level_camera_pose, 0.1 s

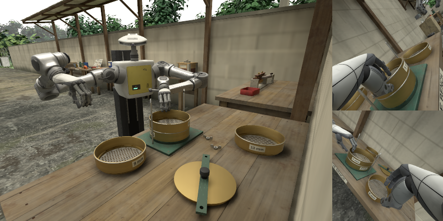R -359 209 727, 25 96 -9, 90 -27 -35, 36, tips 14 24 134, 25 76 136, 6 76 135, -11 77 131. L -19 312 923, 7 85 -53, -5 53 84, 23, tips 16 -32 134, 24 -74 135, 4 -68 135, -12 -69 131. Base. Camera 424, -1 32 95, 100 2 0
R410552432525596491590473465036t500500500i500500500m500500500r500500500 L495578481507585447495553584023t500500500i500500500m500500500r500500500 B500500500

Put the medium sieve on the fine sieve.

R417561424534594492591465478030t501504500i500497500m500496500r500497500 L497567481506585448495553585027t499503500i500498500m501495500r500496500
